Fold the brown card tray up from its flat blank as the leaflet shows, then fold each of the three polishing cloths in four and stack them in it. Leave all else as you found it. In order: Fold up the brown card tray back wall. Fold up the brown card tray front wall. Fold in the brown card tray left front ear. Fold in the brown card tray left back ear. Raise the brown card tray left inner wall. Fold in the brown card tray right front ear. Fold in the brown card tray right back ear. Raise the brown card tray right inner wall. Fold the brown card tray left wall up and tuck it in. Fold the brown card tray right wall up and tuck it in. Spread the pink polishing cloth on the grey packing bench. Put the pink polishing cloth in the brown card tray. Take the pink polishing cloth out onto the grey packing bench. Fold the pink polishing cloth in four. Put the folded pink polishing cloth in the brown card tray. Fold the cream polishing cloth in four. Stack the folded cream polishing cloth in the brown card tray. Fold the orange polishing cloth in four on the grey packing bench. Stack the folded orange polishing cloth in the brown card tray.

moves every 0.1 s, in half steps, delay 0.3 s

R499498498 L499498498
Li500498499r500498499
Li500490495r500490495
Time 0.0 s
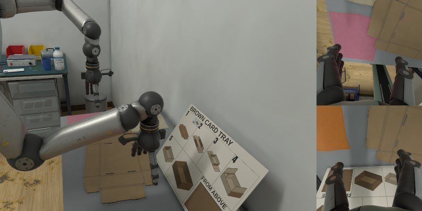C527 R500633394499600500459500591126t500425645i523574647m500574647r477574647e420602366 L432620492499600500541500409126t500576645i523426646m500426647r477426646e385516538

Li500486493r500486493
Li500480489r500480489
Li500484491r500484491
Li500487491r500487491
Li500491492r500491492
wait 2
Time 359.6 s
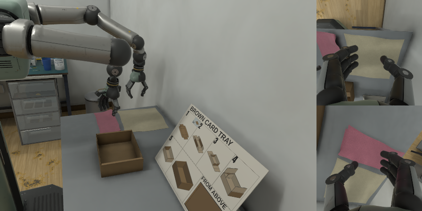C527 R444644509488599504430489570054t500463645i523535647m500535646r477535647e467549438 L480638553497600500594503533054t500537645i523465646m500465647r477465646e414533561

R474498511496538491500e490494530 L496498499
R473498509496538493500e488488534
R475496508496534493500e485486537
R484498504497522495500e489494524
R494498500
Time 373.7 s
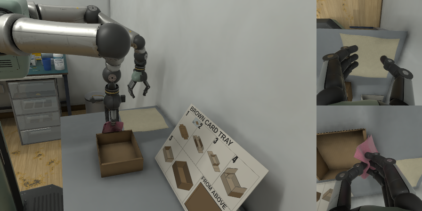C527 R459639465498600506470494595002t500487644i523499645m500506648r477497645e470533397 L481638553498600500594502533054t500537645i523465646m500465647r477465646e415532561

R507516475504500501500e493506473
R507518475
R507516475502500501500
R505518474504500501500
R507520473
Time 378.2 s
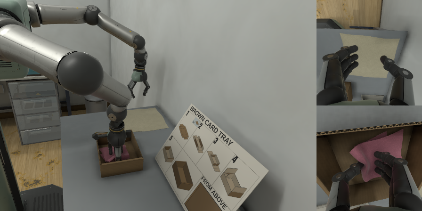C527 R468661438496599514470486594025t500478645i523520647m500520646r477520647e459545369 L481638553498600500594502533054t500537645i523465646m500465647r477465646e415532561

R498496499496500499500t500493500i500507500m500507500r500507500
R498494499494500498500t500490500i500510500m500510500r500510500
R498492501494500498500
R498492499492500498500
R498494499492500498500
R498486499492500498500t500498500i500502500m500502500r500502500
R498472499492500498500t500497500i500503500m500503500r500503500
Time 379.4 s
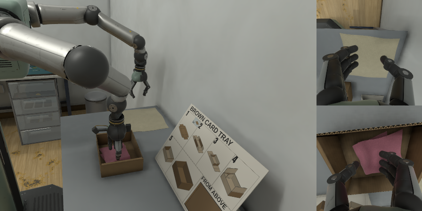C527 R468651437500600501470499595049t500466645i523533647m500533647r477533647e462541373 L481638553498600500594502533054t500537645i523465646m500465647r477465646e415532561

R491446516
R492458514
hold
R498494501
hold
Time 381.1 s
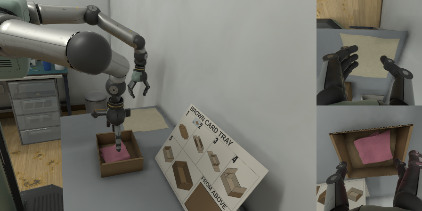C527 R467640440499600501470499595125t500429647i523599632m500572647r477596635e463534375 L481638553498600500594502533054t500537645i523465646m500465647r477465646e415532561

Ri500495504r500498502
Ri500490507r500487509
Ri500483510r500477514
Ri500486508r500481511
Ri500492504r500484508
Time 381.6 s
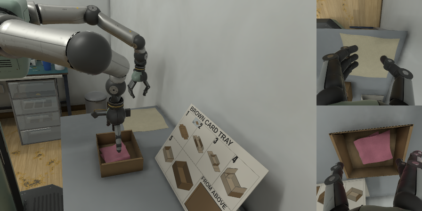C527 R467640440499600501470499595126t500425645i523595636m500573647r477600632e463534375 L481638553498600500594502533054t500537645i523465646m500465647r477465646e415532561

Ri500499500
Ri500503498r500495502
hold
R497498503498494499500t500504500i500497498m500497500r500496500
R494500507498484499500t500508500i500493498m500493500r500493500
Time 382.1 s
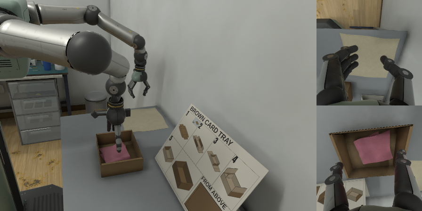C527 R467640440499600501470499595126t500424645i523574648m500573647r477575646e463534375 L481638553498600500594502533054t500537645i523465646m500465647r477465646e415532561

R493500510500476500500t500510500i500490498m500490500r500490500
R491500510502474501500t500511500i500493498m500489500r500490500
R492500508500474500500t500509500i500493499m500489500r500489500
R493500509500474500500t500508500i500492500m500489500r500489500
R493500510500472500500t500506500i500490500m500489500r500489500
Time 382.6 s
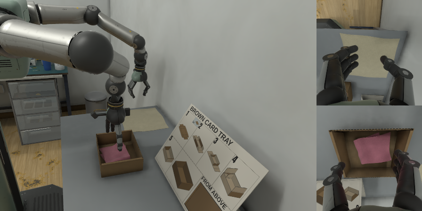C527 R466640442499600500456499590111t500434645i523564647m500563647r477564647e464534376 L481638553498600500594502533054t500537645i523465646m500465647r477465646e415532561

R493500510500472500500t500506500i500489500m500489500r500489500
R493502510500474500500t500507500i500489500m500489500r500489500
R493502509500474500500t500507500i500489500m500489500r500489500
R492500508500474500500t500508500i500489500m500489500r500489500e506496516
R493500509500474500500t500509500i500489500m500488500r500488500e506490514
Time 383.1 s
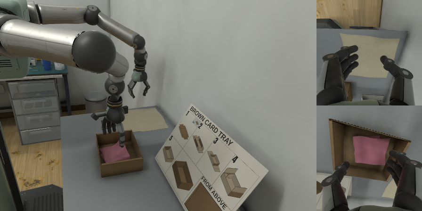C527 R465641444499600500435499576086t500444645i523550647m500547647r477548647e465534379 L481638553498600500594502533054t500537645i523465646m500465647r477465646e415532561

R493500510500474500500t500510500i500488500m500488500r500488500
R491500510499474502500t500510500i500488500m500488500r500488500
R491500510500472500500t500510500i500488500m500488500r500488500
R493500509500472500500t500509500i500488500m500494500r500494500
R493500509500474500500t500510500i500494500m500494500r500494500
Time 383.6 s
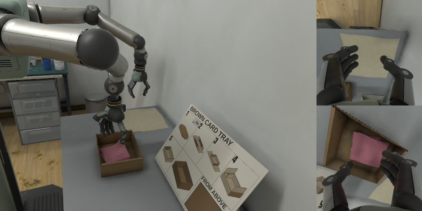C527 R464641447498600500419499559061t500454646i523535647m500532647r477533647e466533383 L481638553498600500594502533054t500537645i523465646m500465647r477465646e415532561

R493500509500474500500t500511500i500495500
R493500509500474500500t500512500
R493500510500474500500t500503499
R491500510500474500500t500504498i500496499m500498499r500497499
R492502508500474500500t500503500i500499500m500500499r500499500
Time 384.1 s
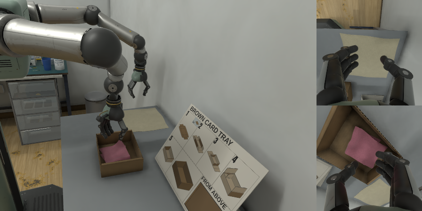C527 R462642449498600499406498535035t500469646i523523647m500522647r477522647e467533386 L481638553498600500594502533054t500537645i523465646m500465647r477465646e415532561

R493502509500474500500t500505500
R493500509500472500500i500501500m500501500
R493500510500472500500t500501500i500500499e505492518
R493500510502474501500t500504499i500498499m500498500r500498499
R493500509500474500500t500501500i500501500m500501500r500500499
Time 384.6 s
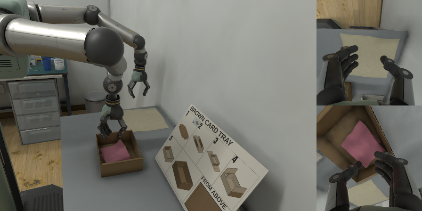C527 R461642451498600499401498510029t500474645i523521647m500521646r477521647e468533389 L481638553498600500594502533054t500537645i523465646m500465647r477465646e415532561

R493500509500474500500t500504499i500499500m500499500r500499499
R493500509500474500500t500501500i500501500m500501500r500501500
R492500508500474500500i500501500
R491500510500472500500
R493500510500474500500
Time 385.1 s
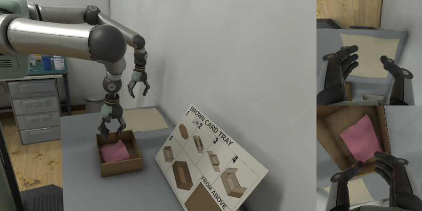C527 R460643454498600499401498485026t500477644i523521646m500521646r477520646e469532392 L481638553498600500594502533054t500537645i523465646m500465647r477465646e415532561

R493502509499474502500
R493502509499474502500
R494502507500480500500
R495504503
R496508501
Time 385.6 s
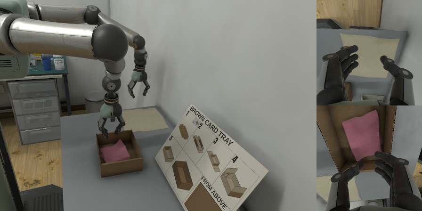C527 R459644456497600498407497463027t500477645i523521646m500521646r477521646e470532396 L481638553498600500594502533054t500537645i523465646m500465647r477465646e415532561

R498510499500500500500
R498508499
hold
hold
hold
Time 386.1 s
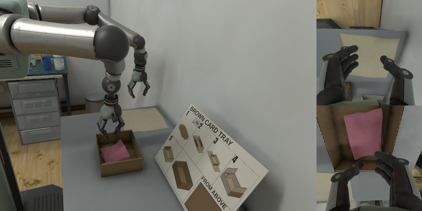C527 R458646457497600498410497457027t500477645i523522646m500521646r477521646e470534397 L481638553498600500594502533054t500537645i523465646m500465647r477465646e415532561

R498512499
R498528499e504516509
R498536499502498499500e502516509
R498536499
R498536499
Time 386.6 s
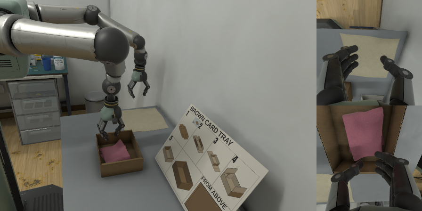C527 R458649457497600498410497457027t500477645i523522646m500521646r477521646e470535398 L481638553498600500594502533054t500537645i523465646m500465647r477465646e415532561

R498534499
R498528499
R498520499
R498514499
R498512501
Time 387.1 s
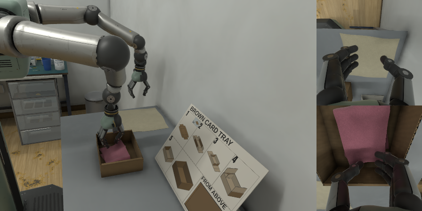C527 R458659456498600499410497456027t500477645i523522646m500521646r477521646e471541400 L481638553498600500594502533054t500537645i523465646m500465647r477465646e415532561

R498508501
hold
hold
hold
R498500499
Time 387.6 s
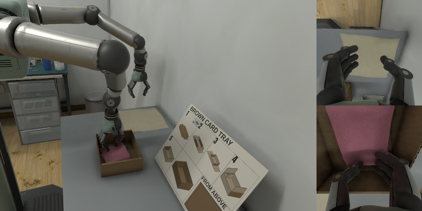C527 R458662457498600499410498456027t500477645i523522646m500521646r477521646e470543400 L481638553498600500594502533054t500537645i523465646m500465647r477465646e415532561

R498502499
R498504499
R498504499
R498504499
R498504499
Rt500500501i500500501
hold
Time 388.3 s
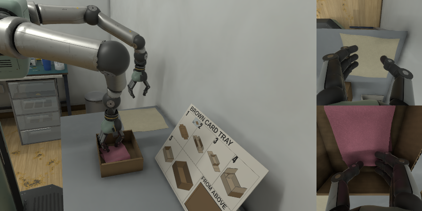C527 R458663457498600499410498457027t500477645i523522647m500522646r477521646e470544400 L481638553498600500594502533054t500537645i523465646m500465647r477465646e415532561

Rt500502501i500498501m500497501r500498501
Rt500504500i500495500m500496500r500496500
Rt500505500r500496500
Rt500505500i500494500m500495500r500495500
Rt500505500i500495500m500495500r500495500
R496504499t500505500i500495500
Rt500505500i500494500m500495500r500495500
Rt500505500i500494500m500495500r500495500
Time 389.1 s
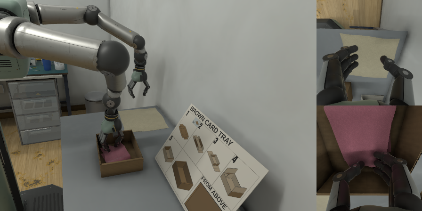C527 R459663457498600499410498456018t500481645i523517647m500517647r477516647e470544400 L481638553498600500594502533054t500537645i523465646m500465647r477465646e415533561

Rt500505500i500494500m500495500r500495500
Rt500500499i500494500m500494500r500495500
R496502499i500494500m500494500r500495500
Ri500493500m500494500r500495500
R500504500i500493499m500494500r500495500
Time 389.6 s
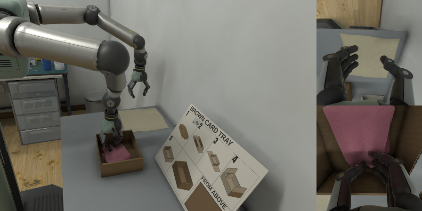C527 R458663457498600499410498457009t500484646i523512647m500511647r477510647e470544401 L481638553498600500594502533054t500537645i523465646m500465647r477465646e415532561

Ri500493499m500494500r500495500
Ri500493499m500494499r500495499
Rt500502500i500498499m500498499r500499499
Rt500506498i500497498m500497498r500498498
Rt500509498i500497498m500497498r500498499
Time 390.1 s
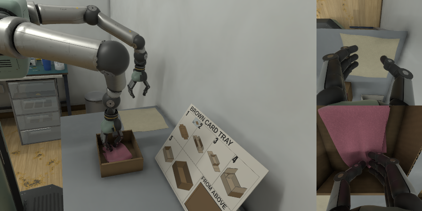C527 R458663457498600499410497456004t500483645i523505647m500504647r477503647e470544401 L481638553498600500594502533054t500537645i523465646m500465647r477465646e415532561

hold
Rt500507498
hold
Ri500498500m500495499r500499500
hold
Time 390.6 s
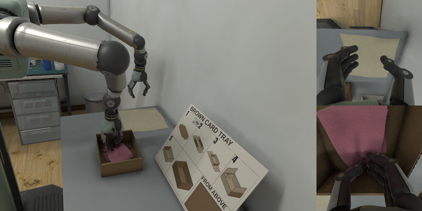C527 R458663457498600499410498456001t500486644i523501645m500505646r477500645e470544401 L481638553498600500594502533054t500537645i523465646m500465647r477465646e415532561

hold
Rm500494498
R498496499t500506498
R499488498
R501478496
R502468492t500506498r500499500
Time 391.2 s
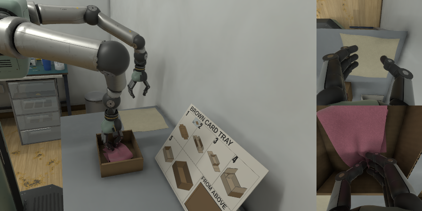C527 R458662457498600499410498456001t500486644i523500645m500504647r477499645e470543400 L481638553498600500594502533054t500537645i523465646m500465647r477465646e415532561

R501462488
R502460486i500499500
R502460486
R506462487t500507498
R506464485
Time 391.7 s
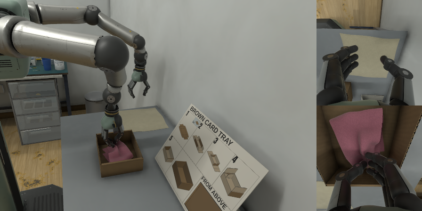C527 R459655454498600499410498456001t500486644i523499645m500505647r477498645e470538396 L481638553498600500594502533054t500537645i523465646m500465647r477465646e415532561

R507464483m500493498
R507464481t500507497i500499499r500499499
R505464483i500498499
R507464483m500492497r500499500e493472479
R506462487
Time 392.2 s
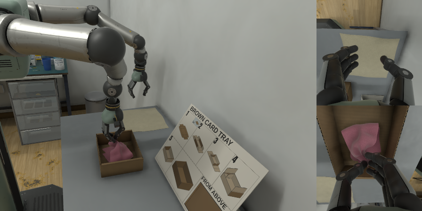C527 R462645450498600499410498456001t500487645i523499645m500505648r477498645e468533389 L481638553498600500594502533054t500537645i523465646m500465647r477465646e415532561

R504462493
R504460493
R503460490
R504460493
R504460495
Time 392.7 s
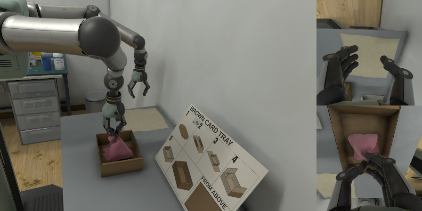C527 R463635446498600499410498456001t500487645i523497645m500505648r477497645e466526383 L481638553498600500594502533054t500537645i523465646m500465647r477465646e415532561

R501460496
R498460499
R499460502
R499460502
R498462499
